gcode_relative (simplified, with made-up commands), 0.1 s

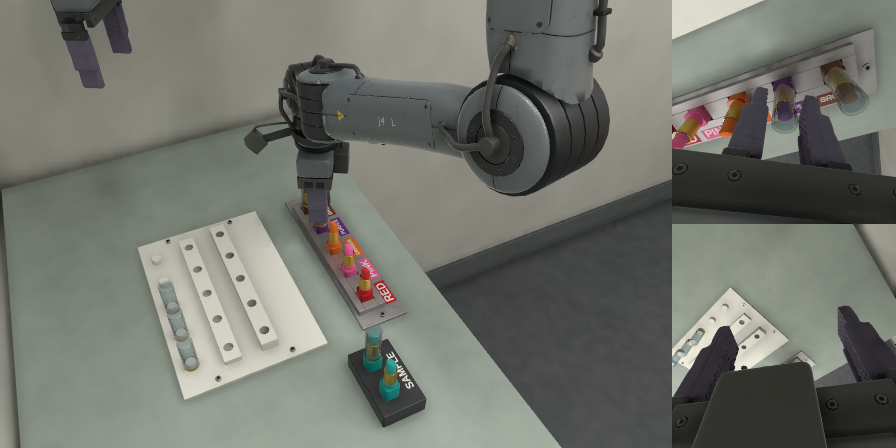R 534 22 265, 0 0 -100, 0 -100 0, 94. L 219 84 64, 0 0 -100, 3 -100 0, 30. Base. Camera 108 760 668, 9 -72 -69, -99 -11 -1

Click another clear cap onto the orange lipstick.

T2 G91 G1 X-1.1 Y-0.1 Z13.0
